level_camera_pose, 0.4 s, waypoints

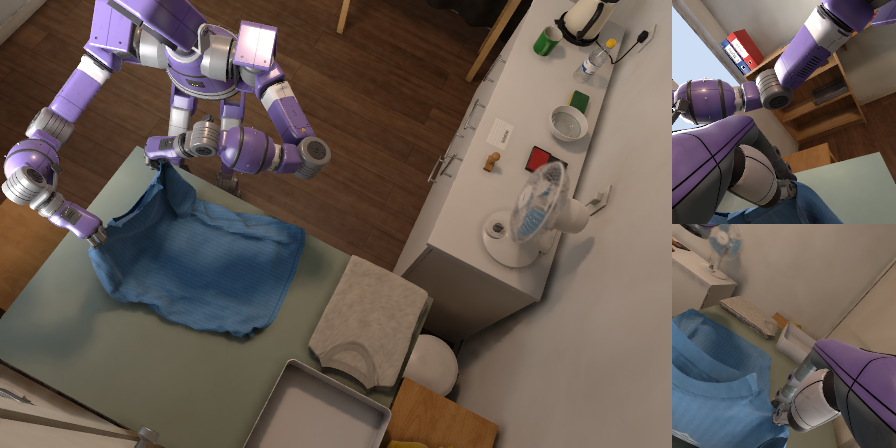R -384 1383 524, 22 97 -11, 87 -24 -43, 0, tips 14 39 125, 22 49 125, 6 50 127, -12 47 122. L -265 1382 763, -17 98 2, 98 17 -7, 0, tips 16 -40 125, 21 -51 126, 5 -51 126, -13 -47 122. Base. Camera 2426, 15 91 40, 99 -16 0
R404846381522597489587476457000t500500500i500500500m500500500r500500500 L434846441483598502598517493000t500500500i500500500m500500500r500500500 B500500500

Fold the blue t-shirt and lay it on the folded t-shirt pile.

Rt505538480i497480490m499487493r500501500 Lt504464480i498523488m499511493r500499500
